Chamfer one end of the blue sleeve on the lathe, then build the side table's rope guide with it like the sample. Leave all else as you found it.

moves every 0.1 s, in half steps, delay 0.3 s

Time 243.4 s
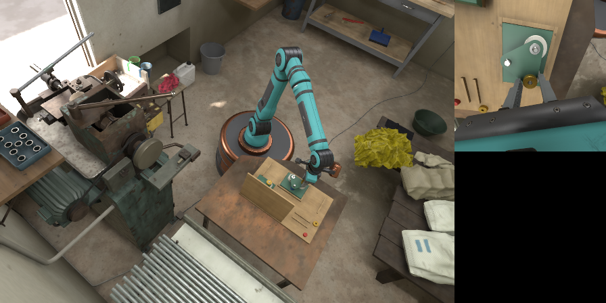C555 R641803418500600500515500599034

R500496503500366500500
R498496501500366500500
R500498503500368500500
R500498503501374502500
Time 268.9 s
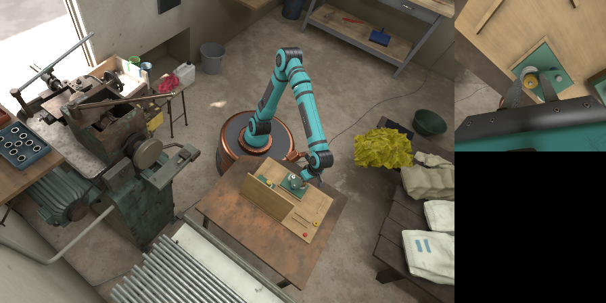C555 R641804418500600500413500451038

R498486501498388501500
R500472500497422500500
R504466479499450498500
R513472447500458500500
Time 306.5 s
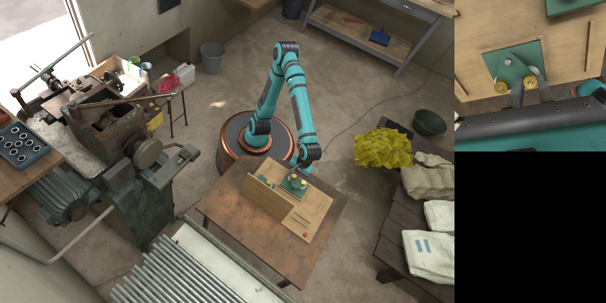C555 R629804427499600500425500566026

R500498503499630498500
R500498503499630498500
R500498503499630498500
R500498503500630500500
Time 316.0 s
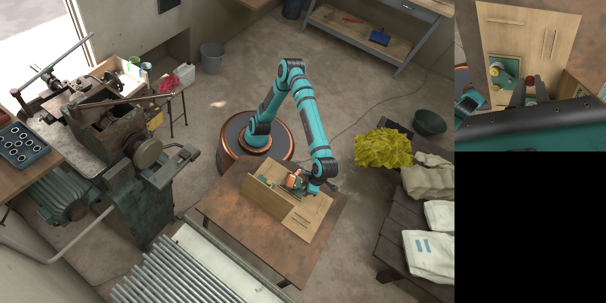C555 R629783398500600500471500404019

R494574532
R497554512
R498528504
R500508503
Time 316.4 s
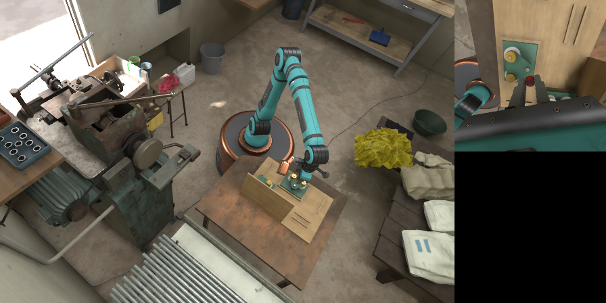C555 R627790413500600500471500404019

hold
hold
hold
hold
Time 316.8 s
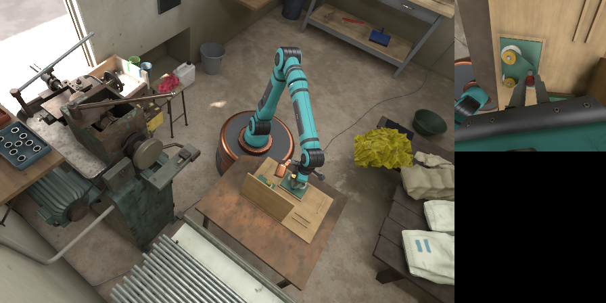C555 R627797414500600500471500404019

hold
R504510499
R509524495
R509530495
R504526499
R501514502
hold
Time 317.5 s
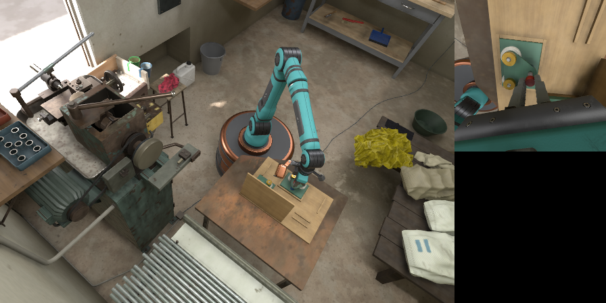C555 R627799413500600500471500404019

hold
R500498503
hold
R500498503
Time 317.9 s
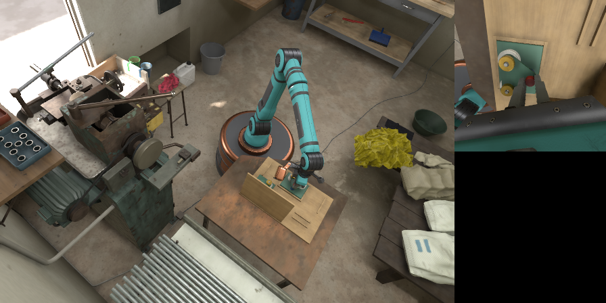C555 R628803413500600500471500404019

R500502503
R500506503
hold
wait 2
R498498501500500500510
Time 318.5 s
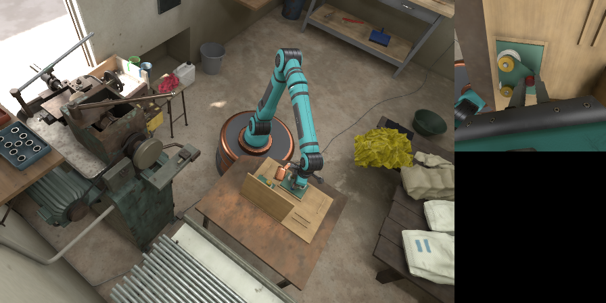C555 R628804413500600500471500404019

R498498501500500500508
hold
hold
R500490503
R500478503
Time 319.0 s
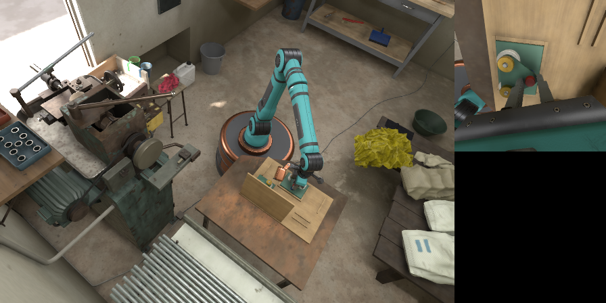C555 R628804413500600500471500404027

R500474503
hold
hold
R500496503
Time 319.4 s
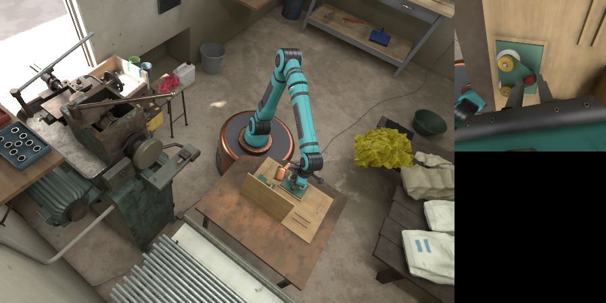C555 R628803413500600500471500404027

hold
hold
R500496503500500500473
hold
hold
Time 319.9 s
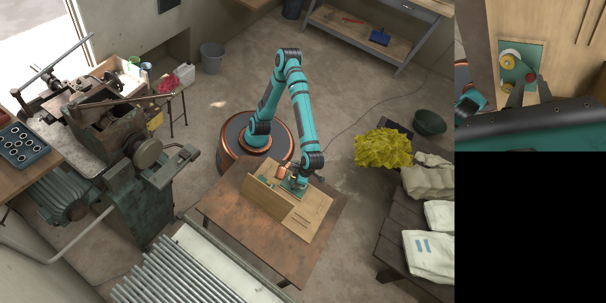C555 R628801413500600500471500404027

R500498503
R500502503
R500506503
R500510503
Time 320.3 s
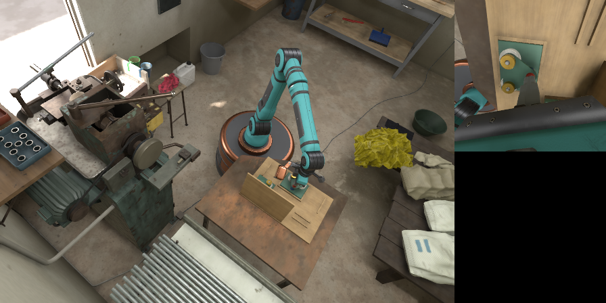C555 R628801413500600500471500404000

R500512503
R500516503
R500520503
R501522502
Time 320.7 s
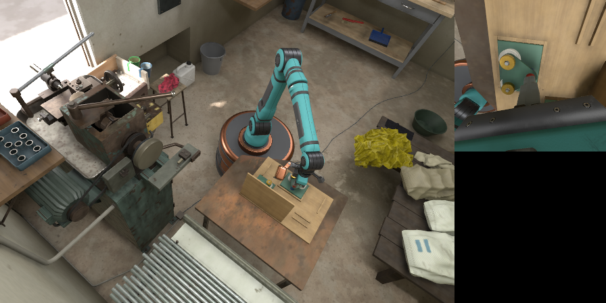C555 R628802413500600500471500404000

R501526502
R501524502
R500520503
R500512503
R500498503
R500494503
R500492503
hold
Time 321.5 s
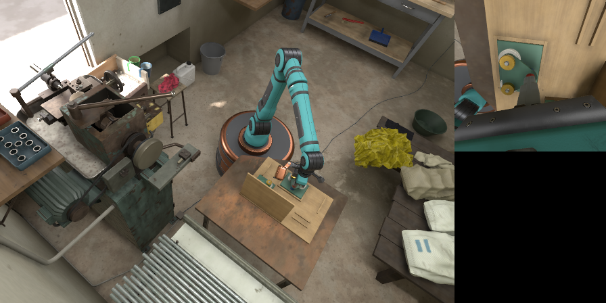C555 R628802413500600500471500404000

R500494503
hold
hold
R500496503500500500528
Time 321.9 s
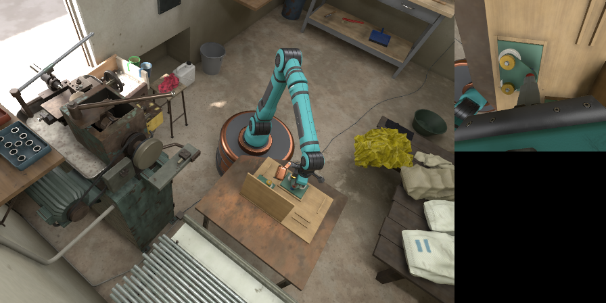C555 R628802413500600500471500404000

hold
hold
hold
R501504502
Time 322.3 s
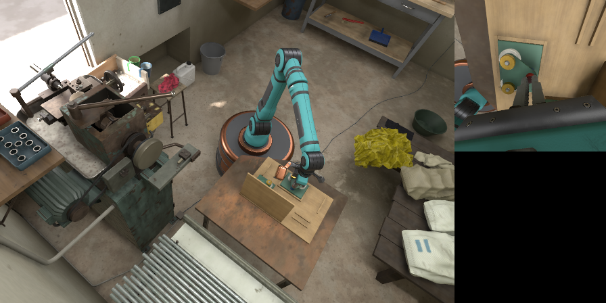C555 R628801413500600500471500404019

R500512503
R500516503
hold
hold
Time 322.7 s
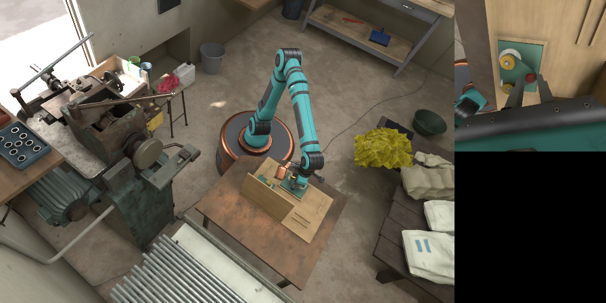C555 R628802413500600500471500404028

hold
hold
R500498503500500500472
hold
hold
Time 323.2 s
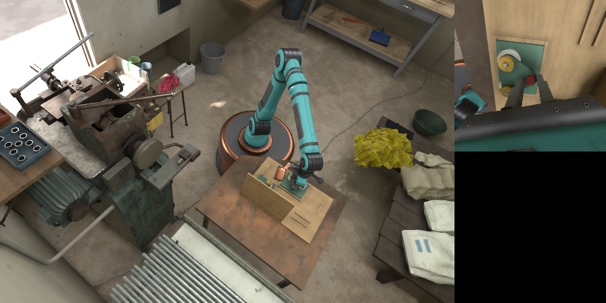C555 R628804413500600500471500404028

hold
hold
R500496503
R500494503
hold
R500492503
hold
hold
R500492503499500498526
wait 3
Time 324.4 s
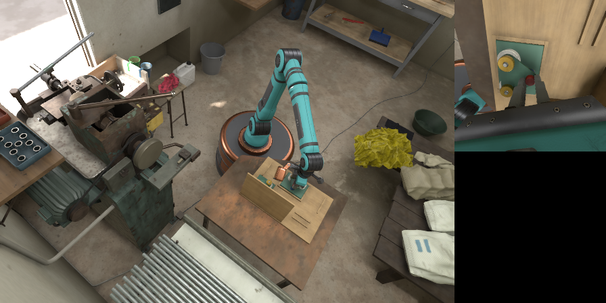C555 R628804413500600501471500404021

R500486500
R500462503
R501430504498496501500
R503402508498488501500
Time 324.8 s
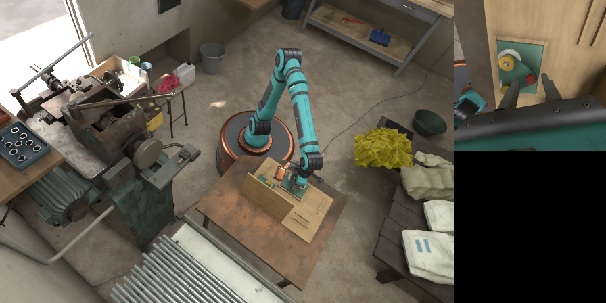C555 R628803413501600500471500404045

R508400514500476500500
R512420519500466500500
R514446522500458500500
R514464522500456500500
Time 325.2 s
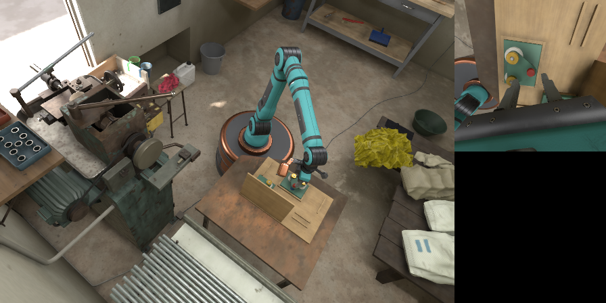C555 R628791414500600500475500403045

R513472520500458500500
R509478518500466500500
R507484515500476500500
hold
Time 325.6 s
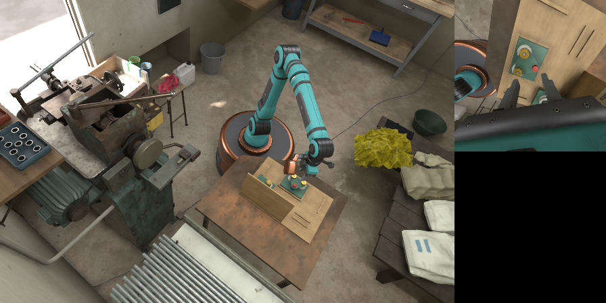C555 R631781417500600500500500400045

hold
hold
hold
hold
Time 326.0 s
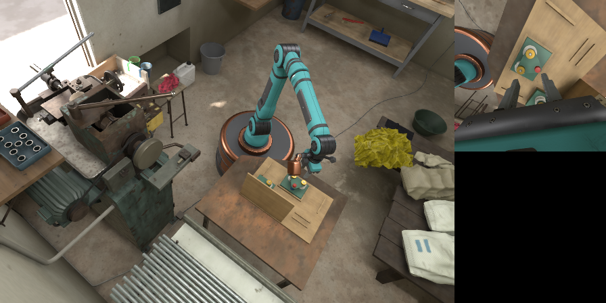C555 R632779419500600500514500401045

hold
hold
hold
hold
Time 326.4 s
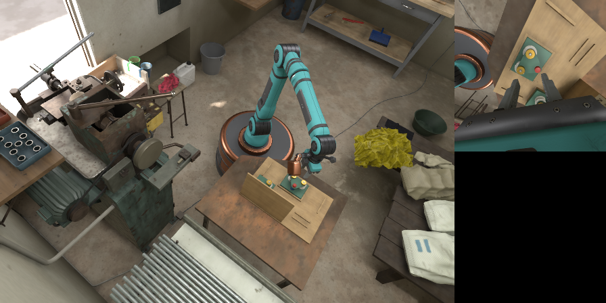C555 R632779419500600500514500401045

hold
hold
hold
hold
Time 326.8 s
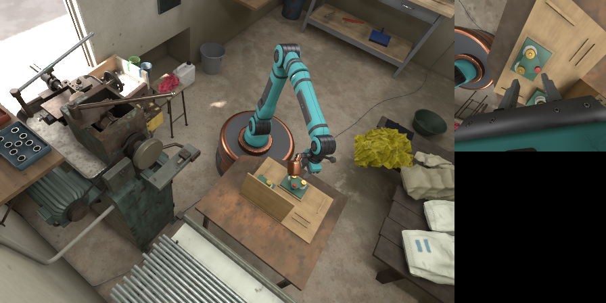C555 R632779419500600500514500401045

done
